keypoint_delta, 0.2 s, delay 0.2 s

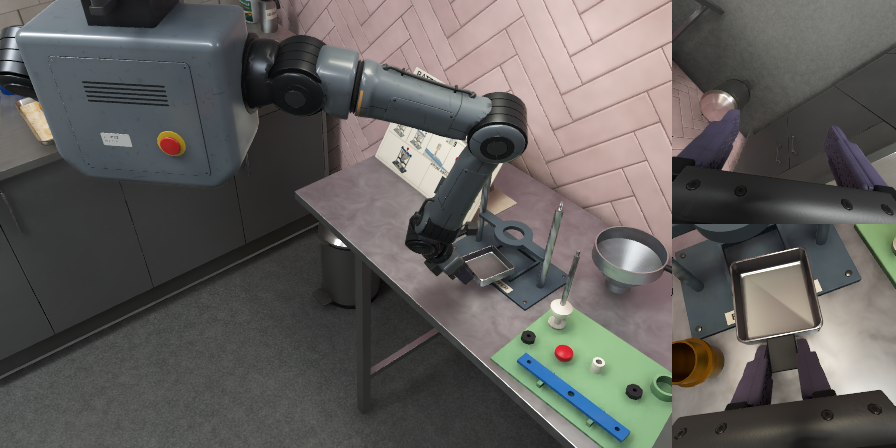R 266 1097 1067, 52 82 24, 42 0 -91, 29. L -419 927 1613, 0 100 0, -99 0 17, 94. Base. Camera 1159, -2 66 75, 100 3 0

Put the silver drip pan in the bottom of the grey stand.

R557514517498499493480499549 L500500500 B500500500
